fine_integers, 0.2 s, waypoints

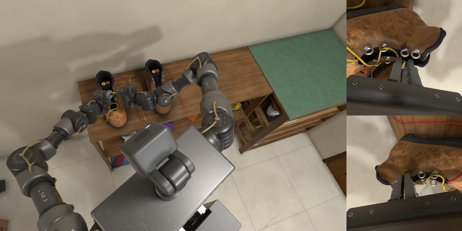R 592 -204 145, 85 22 -47, -52 35 -78, 4. L 607 -161 153, 41 -73 -54, 48 -34 81, 14. Base. Camera 22 92 1196, 24 -36 -90, -69 -72 10
59182,-20363,14503,-13004,16539,-5074,446,60681,-16065,15257,19939,8018,1518,1446,0,0,0

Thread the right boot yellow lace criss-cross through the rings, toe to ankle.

59225,-20299,14512,-12989,16545,-5073,46,60983,-16796,14906,19984,8025,1558,1446,13,0,10
